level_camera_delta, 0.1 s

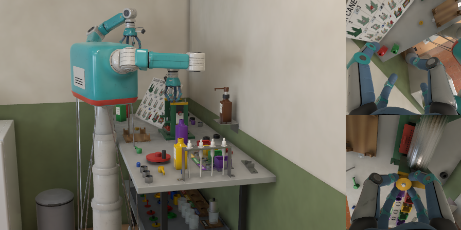R 2 427 2430, 1 100 0, 95 0 -30, 27, tips 0 -21 123, 22 0 123, 0 20 123, -19 0 124. L -264 167 2791, -1 100 0, 47 0 -88, 38, tips 0 25 123, 63 0 123, 0 -27 123, -63 0 123. Base. Camera 646, 0 21 98, 100 0 0

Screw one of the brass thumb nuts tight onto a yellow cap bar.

R500500501500500500505t500496499i504500499m500503499r497500499 L500500501500500500499i501500499m500499500r500500500 B500500500
